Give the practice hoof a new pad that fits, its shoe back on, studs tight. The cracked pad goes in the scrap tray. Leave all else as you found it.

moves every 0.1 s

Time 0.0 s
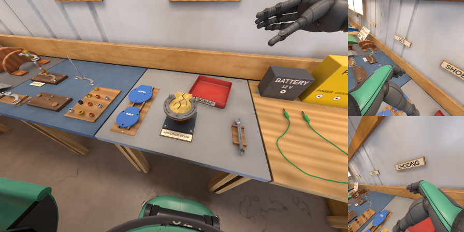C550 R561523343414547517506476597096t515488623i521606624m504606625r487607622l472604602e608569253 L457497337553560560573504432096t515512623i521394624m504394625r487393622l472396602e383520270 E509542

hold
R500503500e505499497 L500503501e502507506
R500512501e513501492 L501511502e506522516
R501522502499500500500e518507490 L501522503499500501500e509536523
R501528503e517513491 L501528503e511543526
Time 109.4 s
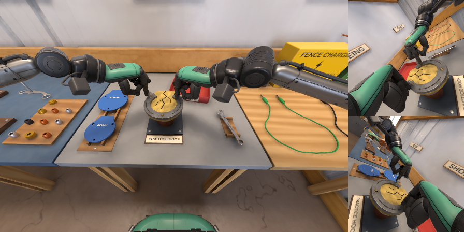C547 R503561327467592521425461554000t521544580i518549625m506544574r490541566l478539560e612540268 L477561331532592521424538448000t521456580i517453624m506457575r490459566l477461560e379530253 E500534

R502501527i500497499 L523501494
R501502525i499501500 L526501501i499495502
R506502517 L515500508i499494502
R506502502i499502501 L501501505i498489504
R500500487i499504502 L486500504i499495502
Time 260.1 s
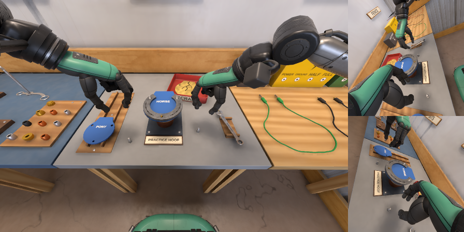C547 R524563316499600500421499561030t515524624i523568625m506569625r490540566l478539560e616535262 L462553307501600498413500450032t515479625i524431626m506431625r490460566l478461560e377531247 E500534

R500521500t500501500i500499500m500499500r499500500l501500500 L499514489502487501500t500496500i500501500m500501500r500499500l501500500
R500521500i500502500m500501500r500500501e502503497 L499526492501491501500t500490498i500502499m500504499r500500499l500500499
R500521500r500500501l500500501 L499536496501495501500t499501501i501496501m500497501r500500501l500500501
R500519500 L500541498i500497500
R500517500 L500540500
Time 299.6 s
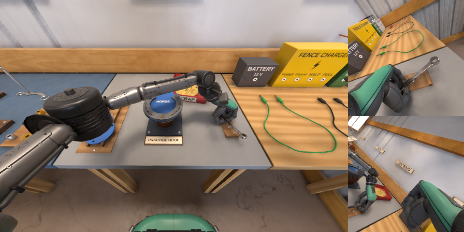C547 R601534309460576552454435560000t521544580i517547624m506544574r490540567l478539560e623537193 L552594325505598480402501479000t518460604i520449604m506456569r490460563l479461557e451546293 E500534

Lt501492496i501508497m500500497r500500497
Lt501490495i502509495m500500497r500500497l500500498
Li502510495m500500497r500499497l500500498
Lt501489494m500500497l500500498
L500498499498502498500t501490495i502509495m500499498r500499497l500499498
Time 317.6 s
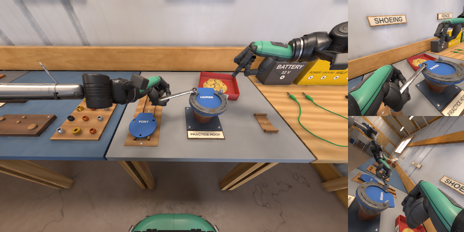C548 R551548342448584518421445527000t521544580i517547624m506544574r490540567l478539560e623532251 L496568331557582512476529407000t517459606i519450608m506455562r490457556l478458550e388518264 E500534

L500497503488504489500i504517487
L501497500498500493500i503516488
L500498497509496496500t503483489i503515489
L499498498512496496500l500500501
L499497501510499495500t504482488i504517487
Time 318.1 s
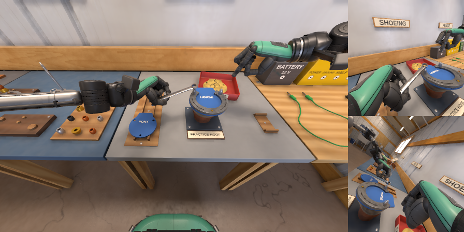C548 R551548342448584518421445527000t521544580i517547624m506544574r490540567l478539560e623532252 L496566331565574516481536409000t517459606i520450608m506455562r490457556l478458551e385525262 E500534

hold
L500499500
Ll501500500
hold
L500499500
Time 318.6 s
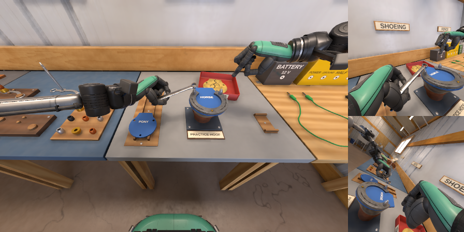C548 R551548342448584518421445527000t521544580i517547624m506544574r490540567l478539560e622532252 L496566331567572517481539410000t517459607i519450608m506455562r490457556l478458551e384528262 E500534

L500495499498499503500
L501491498496497507500e508474505
Re500497500 L502487496493496511500e512462506
L503486496492496513500e516459506
L502485496492496513500
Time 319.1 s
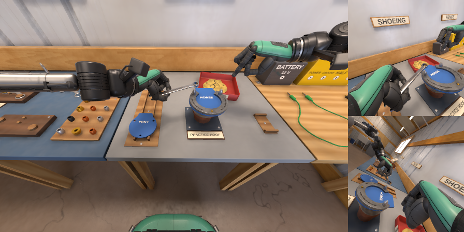C547 R551548342448584518421445526000t521544580i517547624m506544574r490540567l478539560e622531252 L497561330554583513481527406000t517459607i519450608m506455562r490457556l478458551e388515264 E500534

L501490496493497511500
L500494498496498506500
L500497499
hold
hold
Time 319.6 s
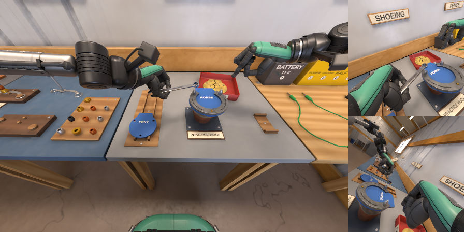C547 R551548342448584518420445527000t521544580i517547624m506544574r490540567l478539560e623531252 L496559329547588510482521404000t517459607i519450608m506455562r490457556l478458551e392508264 E500534

L502501496500495501500
L503503492499490501500
L505504488499485501500
L505504487499483501500
L505504489499485502500
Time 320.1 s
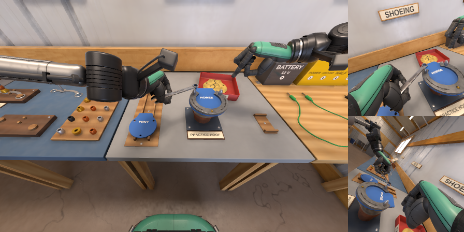C547 R551548342448584518420445527000t521544580i517547624m506544574r490540567l478539560e622531252 L498561325542589519503520402000t517459607i519450608m506455562r490457556l478458551e396507268 E500534

L503507492498490503500e517491510
L502509495498495506500e515490508
L500510498496498507500e513492506
L499506500492501504500
L498503501490502501500t503486491i503512491m500500501
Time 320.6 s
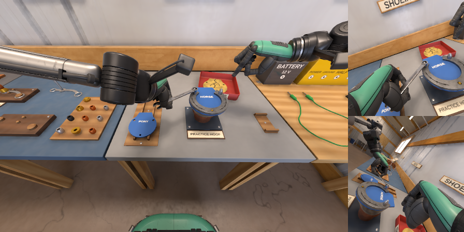C548 R551548342448584518421445527000t521544580i517547624m506544574r490540567l478539560e622531251 L498565323534593514507512401000t517459607i519450608m506455562r490457556l478458551e402502271 E500534

L499499504497504502500r500500501
L501499505505505505500t503485490i503513490l500500501
L499500503509505506500
L497500501509505505500
L497500502503504501500
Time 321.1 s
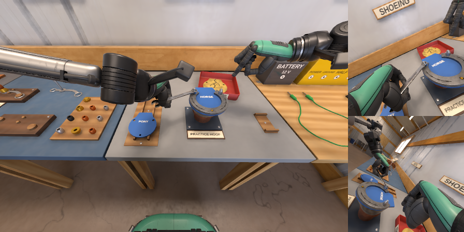C548 R551548342448584518421445527000t521544580i517547624m506544574r490540567l478539560e622531251 L497565325529594519498520402000t517459607i519450608m507455563r490457557l478458552e401502271 E500534

L500499503495503497500
L499500503490502494500e495502496
L496500502491502495500t504482487i504517486
L498500503498503499500r500500499l501500499
L501500503505504503500
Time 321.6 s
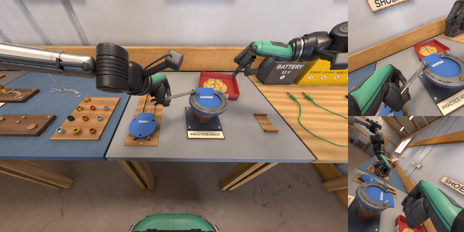C548 R551548342448584518421445526000t521544580i517547624m506544574r490540567l478539560e623531251 L497565326534594509494511401000t517459606i519450608m507455563r490457557l478458552e399504270 E500534

L502501498508499504500i504517487l500500499
L501502493506494503500m500500499
L502502493500493500500
L503501496495494497500t503485490i503513490m500501500
L501501500496499498500m500500501l501500501
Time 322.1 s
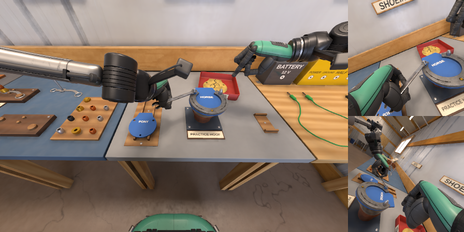C548 R551548342448584518421445527000t521544580i517547624m506544574r490540567l478539560e622531251 L497566324531594514502514401000t517459606i519450608m507455563r490457556l478458551e401503271 E500534

L498500503500504500500
Lm500500501
hold
hold
L499501502502504499500
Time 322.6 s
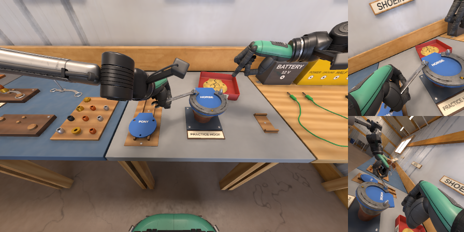C548 R551548342448584518421445526000t521544580i517547624m506544574r490540567l478539560e623531251 L497567325532594513498514401000t517459606i519450608m507455564r490457556l478458552e400504271 E500534

L497502504503508497500
L496503505504510496500e487508492
L496503505503510496500t504482488i504517487e488507492
L496502509502513498500m500500499
L495502513500517499500l500500499
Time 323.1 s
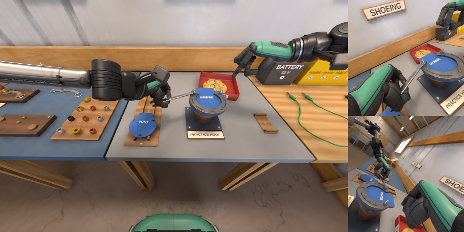C547 R551548342448584518421445526000t521544580i517547624m506544574r490540567l478539560e622531252 L496568328538592511482519404000t517459607i519450608m507455564r490457556l478458552e395508268 E500534

L495500516500519500500
L496499517500519500500t503482487e500498499
L497499518501519499500e502504504
L498499519501519499500e500516508
L499499519501519500500e501526513
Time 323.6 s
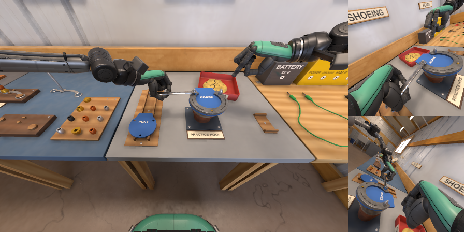C547 R551548342448584518421445526000t521544580i517547624m506544574r490540567l478539560e622531252 L494568337540592497448520417000t517459607i519450608m507455563r490457556l478459551e394510269 E500534

L500500519500519500500
L501499518500519500500
L502500517499520500500
L503500517499520500500
L504500516500519499500
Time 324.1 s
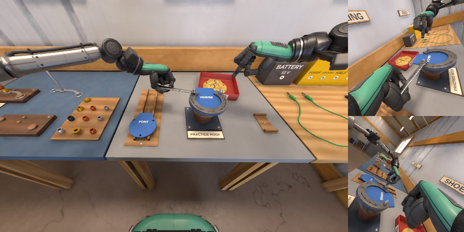C547 R551548342448584518421445527000t521544580i517547624m506544574r490540567l478539560e622531252 L496568345536592483423519439000t517459607i519450608m507455563r490457556l478459551e399525278 E500534

L503499510500512499500
hold
Lt503484489i504515488m500499499r500499498l500499499
L499499501499501499500t502489492i503511492m500499497l500499498
L499500501t502494495i502506495r499499498
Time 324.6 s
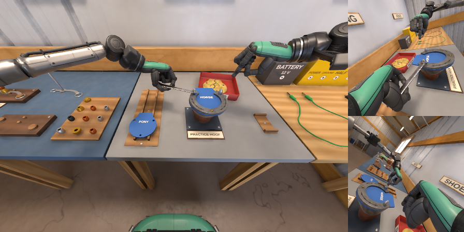C547 R551548342448584518421445526000t521544580i517547624m506544574r490540567l478539560e622531252 L497568346536592481419520445000t517459606i519450607m507454561r490456555l478458549e403528281 E500534

Lm500499498l500499499
L500500501499502500500t502486491i503512491m500500502r500500501l500500501
L504499506499508500500t503482488i504516488l501501502
L509499511499516500500
L512500514499520500500t503481488
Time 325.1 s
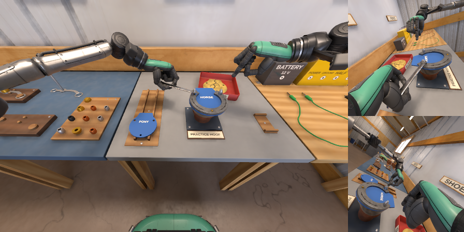C547 R551548342448584518420445526000t521544580i517547624m506544574r490540567l478539560e623531252 L498568348533592477414520453000t518460606i519450607m507454562r490456555l478458551e408530284 E500534

L513500515499521500500i504516488e548506523
L513500514499521500500e556503522
L513499513500520500500e561504518
L510500507499514500500
hold
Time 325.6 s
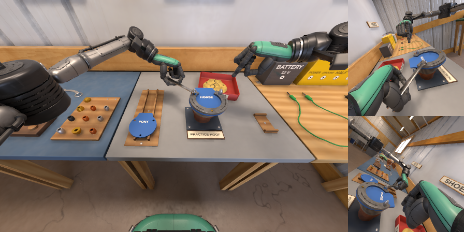C547 R551548342448584518420445526000t521544580i517547624m506544574r490540567l478539560e622531252 L503568354525591468404520482000t518460606i519451607m507454562r490456556l478458551e432533293 E500534

hold
Li504516487
L501500499499501500500
L500501497496498498500
L499501495494495496500
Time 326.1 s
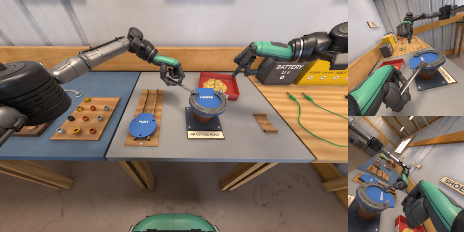C547 R551548342448584518421445526000t521544580i517547624m506544574r490540567l478539560e622531252 L503568354527590466404521480000t518460606i519451607m507454562r490456556l478458551e432533293 E500534

L497501494495494496500e481511496
L496500494498494498500t502482488i503514489e479510495
L496499494499493500500t502484490i503513490
L496498494499493500500t501488493i502509493
L497499496498496498500t501491496i501506496
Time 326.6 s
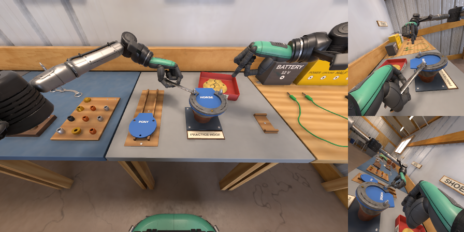C547 R551548342448584518421445527000t521544580i517547624m506544574r490540567l478539560e623531251 L502568351533588466408523470000t518460606i520450607m507454562r490456556l478458551e421537290 E500534

L499499499498499495500t501491495
L501498501501501491500i501507495
L502497501504502488500t501490494i500510494
L501498501498503493500i501509494r500501500
L501498501489503501500t502488493i501510493m500501501
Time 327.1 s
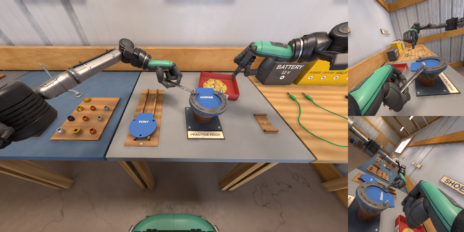C547 R551548342448584518420445527000t521544580i517547624m506544574r490540567l478539560e623531252 L503568351543582463411533470000t517459607i519450608m507454562r490457556l478458551e421541290 E500534

L502497501484503506500i502510493r500501501
L502497501484503505500t503487492i503511492m500501502l500500501
L500498499493500497500t502489493i502510493
L499498498501497490500i502509493
L497498498504498488500t502491495i502507495e483518494
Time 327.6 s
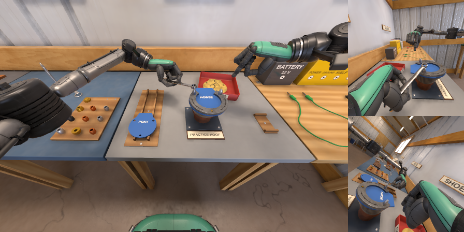C547 R551548342448584518421445527000t521544580i517547624m506544574r490540567l478539560e622531251 L503566351545575452411532466000t517459607i519450608m507455564r490457557l478458552e428541292 E500534

L499497500502500490500t502492495
L501498501500501494500l501500500
Lt502490494i502508494
Lt502488493i502510493
Lt503486491i503512491m500500499
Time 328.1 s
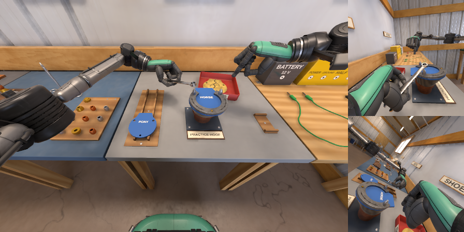C547 R551548342448584518421445527000t521544580i517547624m506544574r490540567l478539560e622531251 L504565351550572452414539467000t517459606i519450608m507455564r490457557l478458551e427545291 E500534

Lt503485490i503513490
Lt503484489i503514489
L500498499501499502500t504483488i504515488
L499494498504498507500
L498489498506496511500
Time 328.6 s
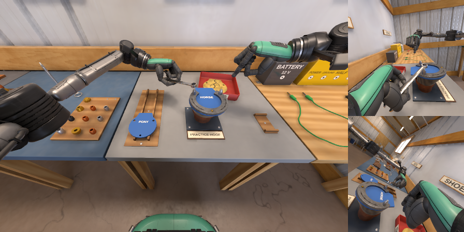C548 R551548342448584518421445527000t521544580i517547624m506544574r490540567l478539560e622531251 L503564351547576455412535467000t517459606i519450608m507455563r490457557l478458551e425544291 E500534

L498486498508495514500
L497487496507493514500
L495489492505489511500
L492493489502484507500
L490495486501482504500
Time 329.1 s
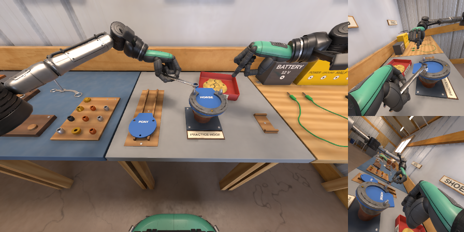C547 R551548342448584518421445527000t521544580i517547624m506544574r490540567l478539560e622531251 L501560349538587469413521455000t517459606i519450608m507455563r490457557l478458551e412536287 E500534

L491496485500481502500
L493498483499481501500
L495498483499481500500e471486479
L495499483500481500500
L496499483500481500500
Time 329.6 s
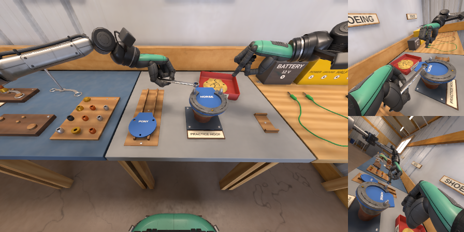C548 R551548342448584518421445527000t521544580i517547624m506544574r490540567l478539560e623531251 L497559341544588483433520428000t517459606i519450608m507455563r490457557l478458551e396530275 E500534

L497499482499481500500
L499499481499481500500
L500499481499481500500
L501499482499481500500
L502499483500481500500e498488494
